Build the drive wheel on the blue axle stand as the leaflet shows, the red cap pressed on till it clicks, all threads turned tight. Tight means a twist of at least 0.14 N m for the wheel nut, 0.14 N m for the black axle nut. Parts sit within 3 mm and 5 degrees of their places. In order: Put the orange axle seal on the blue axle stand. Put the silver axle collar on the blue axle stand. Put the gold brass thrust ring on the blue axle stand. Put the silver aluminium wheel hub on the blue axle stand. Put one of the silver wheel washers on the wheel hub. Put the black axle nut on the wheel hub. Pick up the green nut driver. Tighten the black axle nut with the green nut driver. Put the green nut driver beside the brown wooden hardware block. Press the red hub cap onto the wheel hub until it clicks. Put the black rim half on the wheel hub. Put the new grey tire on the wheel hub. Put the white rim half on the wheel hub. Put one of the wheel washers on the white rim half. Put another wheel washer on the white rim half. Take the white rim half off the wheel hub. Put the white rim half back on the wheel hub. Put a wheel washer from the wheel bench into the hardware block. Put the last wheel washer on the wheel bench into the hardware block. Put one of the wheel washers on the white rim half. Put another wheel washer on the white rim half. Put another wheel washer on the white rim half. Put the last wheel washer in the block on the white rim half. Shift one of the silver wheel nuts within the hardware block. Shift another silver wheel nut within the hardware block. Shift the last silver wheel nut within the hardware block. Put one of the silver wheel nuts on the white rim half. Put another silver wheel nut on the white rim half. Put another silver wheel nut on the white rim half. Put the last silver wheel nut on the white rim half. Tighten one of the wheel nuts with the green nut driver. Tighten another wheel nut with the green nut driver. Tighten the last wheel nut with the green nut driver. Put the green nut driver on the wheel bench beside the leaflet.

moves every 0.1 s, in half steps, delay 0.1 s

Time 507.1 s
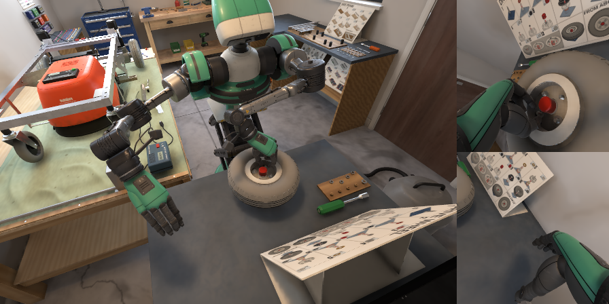C543 R449621325500600500574500433095t515492624i521602626m504602625r488603622l473600604e404600415 L523641383510599511409504542008t514469624i516436625m506457572r491460565l479461559e566583434

L502468501m500500501
L500482500i500499500m500500501
hold
hold
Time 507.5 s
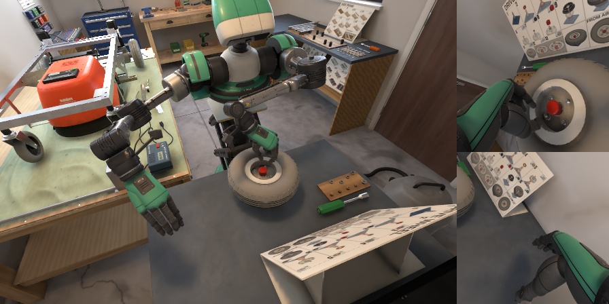C543 R449621325500600500574500433095t515492624i521602626m504602625r488603622l473600604e404600415 L523635383510599511409504542010t514471624i515436625m507457574r491460566l478461559e566581434

hold
L505476502500502500500t501502500i500498500
L513458501500506500500e516472509
L535460500497514501500e542460519
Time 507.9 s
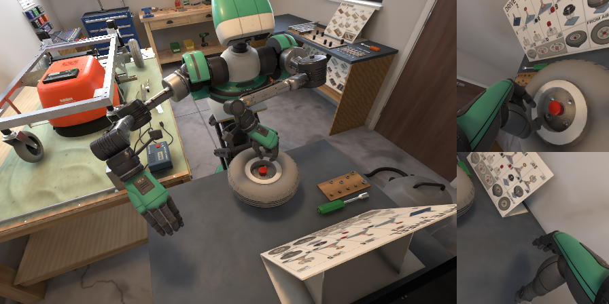C543 R449621325500600500574500433095t515492624i521602626m504602625r488603622l473600604e404600415 L524632383510599511410504543011t515472624i516434625m507457574r491460566l478461559e567580435

L557476499495524502500e569466526
L577490499492532503500e595476538
L586498499491536505500
L588500499493538506500
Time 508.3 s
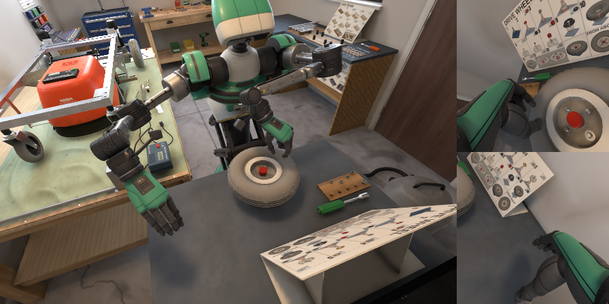C543 R449621325500600500574500433095t515492624i521602626m504602625r488603622l473600604e404600415 L536628382509599505419504558013t515473624i516434625m507457574r491460566l478461560e580573439

L587502501493538506500
L585502500493538506500
L585506500493538506500e589512576
L586510499493538506500e580514581
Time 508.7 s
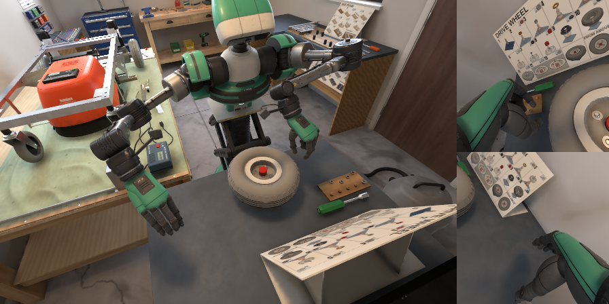C543 R449621325500600500574500433095t515492624i521602626m504602625r488603622l473600604e404600415 L554628381505600499438504578013t515473624i516434625m507457574r491460566l478461560e602574451

L586514499495536507500
L585518500495536507500
L583524500494538508500
L584528498496538509500
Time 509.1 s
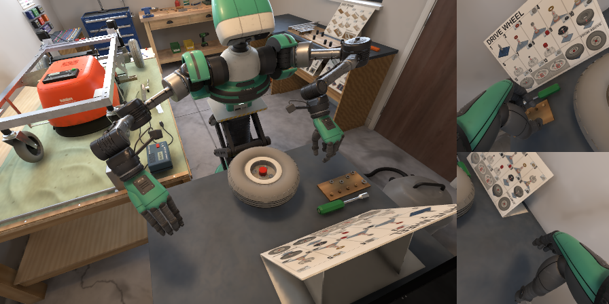C543 R449621325500600500574500433095t515492624i521602626m504602625r488603622l473600604e404600415 L571632380499600495461504592013t515473624i516434625m507457574r491460566l478461560e618578467

L581534499497538507500
L580536498497538507500e523524556
L580536498499538508500
L580534496499538508500
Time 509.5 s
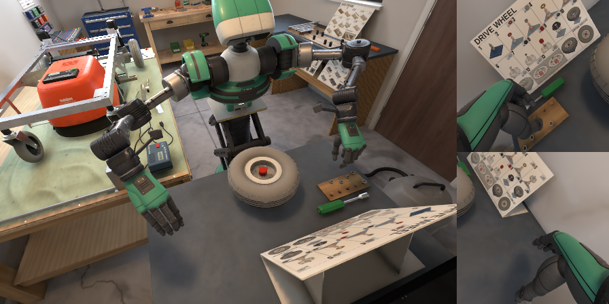C543 R449621325500600500574500433095t515492624i521602626m504602625r488603622l473600604e404600415 L587639379491599495487504599013t515473624i516434625m507457574r491460566l478461560e626585481

L580536498499538508500
L581538499499538508500
L582536497499538508500
L576538496500536509500
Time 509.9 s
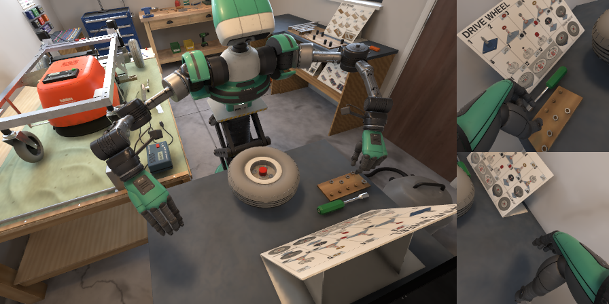C543 R449621325500600500574500433095t515492624i521602626m504602625r488603622l473600604e404600415 L604647378484599499513503599013t515473624i516434625m507457574r491460566l478461560e627590485

L565538496501532507500
L544540500500524504500
L523538502499514502500
L508526501
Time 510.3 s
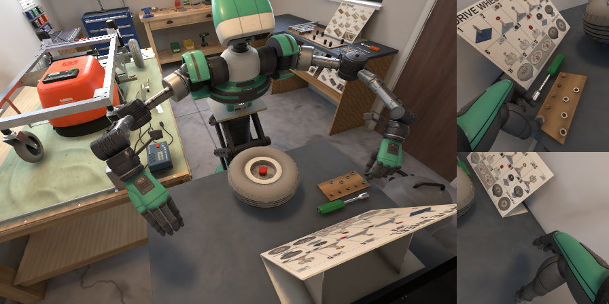C543 R449621325500600500574500433095t515492624i521602626m504602625r488603622l473600604e404600415 L616655377479598503533504594013t515473624i516434625m507457574r491460566l478461560e625598480

hold
hold
hold
L501514498e499498497
L499528497
